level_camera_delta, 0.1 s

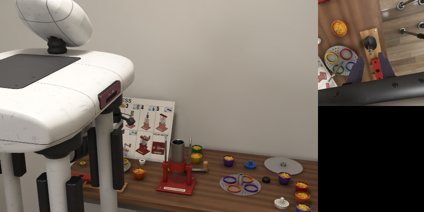R -177 687 1446, 0 100 0, -24 0 -97, 34. Base. Camera 874, 0 33 94, 100 -1 0

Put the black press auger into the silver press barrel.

R500503501500500500500 B500500500
